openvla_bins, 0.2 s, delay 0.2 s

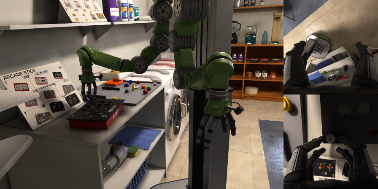R -301 16 1379, 5 96 29, -16 30 -94, 32, tips 18 -24 146, 18 24 146, -18 24 147, -18 -23 146. L 266 150 839, 5 95 29, -81 21 -55, 126, tips 18 74 147, 18 -74 147, -18 -74 147, -18 74 147. Base. Camera 477, -5 -96 -29

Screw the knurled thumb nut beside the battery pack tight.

131 129 123 124 45 102 64 128 128 128 128 128 128 128 128 128 128 128 128 128 128 128 128 128 128 255 128 128 128 128 128 128 128 128 128 128 128 128 128 128 128
